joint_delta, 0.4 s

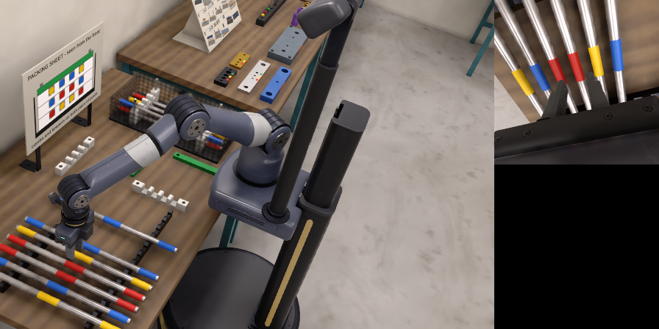R joints -59 71 40 0 70 58, 390 548 910, 0 0 -100, 1 -100 0, 31. Torso joints 573. Base. Camera -166 1386 2137, 14 -76 -64, -91 -35 21

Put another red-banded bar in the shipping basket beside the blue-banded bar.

R500554497500448500500 B500500500
